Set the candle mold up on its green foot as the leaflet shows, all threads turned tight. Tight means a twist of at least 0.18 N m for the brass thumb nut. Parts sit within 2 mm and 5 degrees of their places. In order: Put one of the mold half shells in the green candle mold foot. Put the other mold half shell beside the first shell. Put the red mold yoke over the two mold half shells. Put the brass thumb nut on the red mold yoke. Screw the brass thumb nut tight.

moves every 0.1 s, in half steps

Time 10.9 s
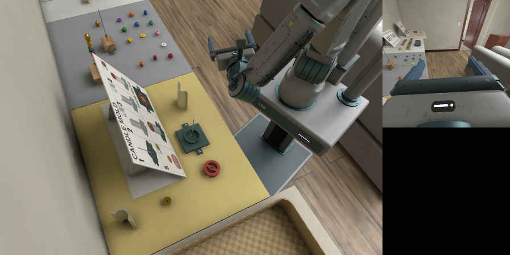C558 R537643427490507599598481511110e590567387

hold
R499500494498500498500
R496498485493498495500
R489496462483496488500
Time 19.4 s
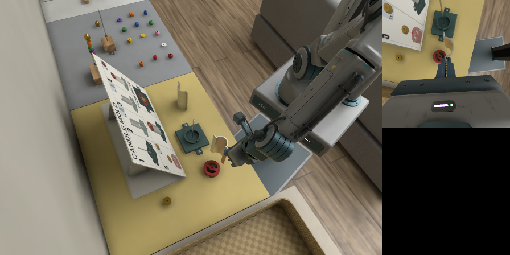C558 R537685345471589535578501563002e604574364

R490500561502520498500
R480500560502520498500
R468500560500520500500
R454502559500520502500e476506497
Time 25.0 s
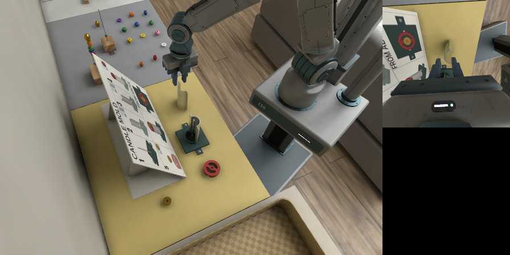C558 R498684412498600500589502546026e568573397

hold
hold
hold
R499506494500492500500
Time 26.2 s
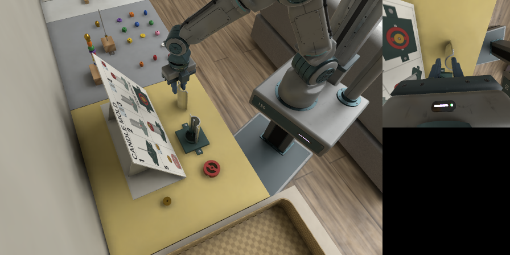C558 R497694410500600501585500552026e562577395

R500500498500500500474
hold
R500500500
hold
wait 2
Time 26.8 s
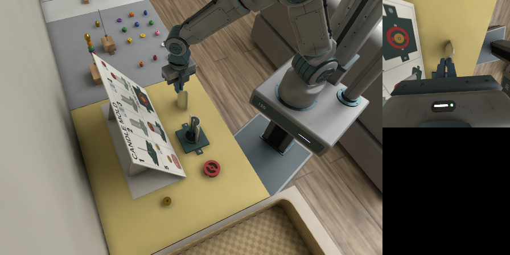C558 R497694410500600501585500552005e562577395

R500492500
R500480500
R499462492500502500500
R497450477
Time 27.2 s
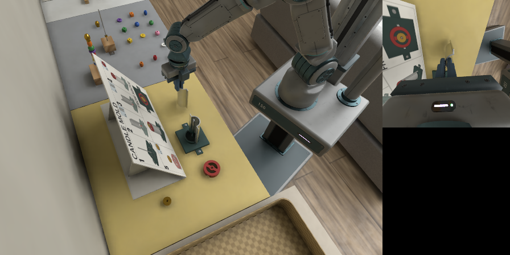C558 R497689410500600500585500552005e564575395

R495460449500506500500
R492478420500512500500
R495494397500514500500e510506453
R503498383500512500500e511508447
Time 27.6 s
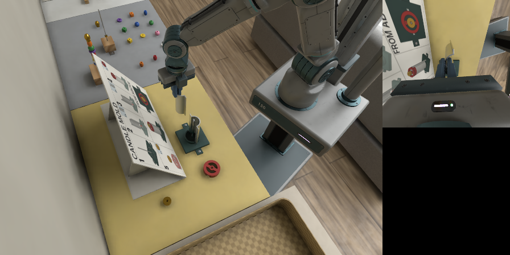C558 R496684394500600501589500546005e568575389

R516498389500510502500e520504456
R528500405500508502500
R535502432498504500500
R530504456
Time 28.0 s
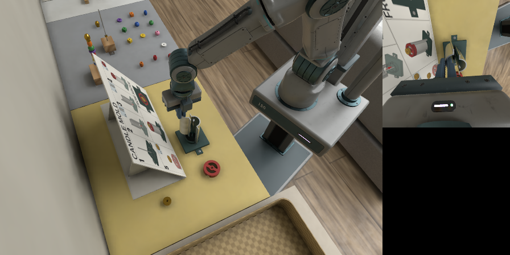C558 R501684374499600501591501540005e573575382

R521508475
R514508486
R507506493
hold
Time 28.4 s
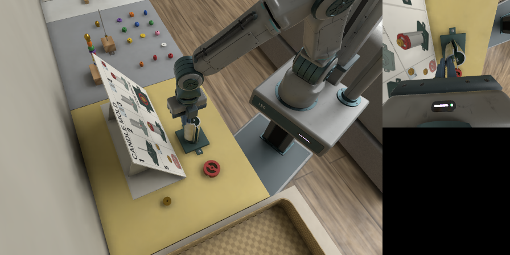C558 R504686370499600500591500541005e574574381

hold
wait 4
R502500500
R506500503500502500500
R510500503502502500500
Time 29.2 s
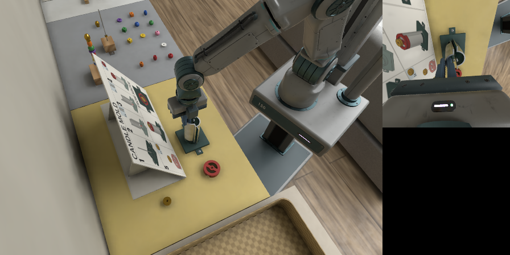C558 R504686370499600500592501540005e574574381

R509502505
R508508503
R504516502500502498500
R502520502
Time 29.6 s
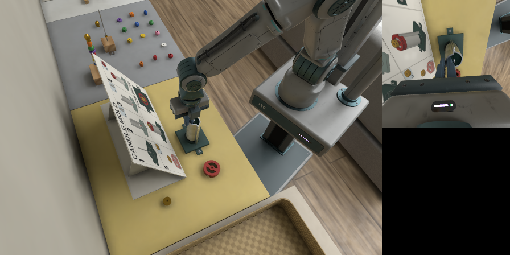C558 R506688370500600501592500539005e574574381

R500522500
R500516500
R500512500
hold
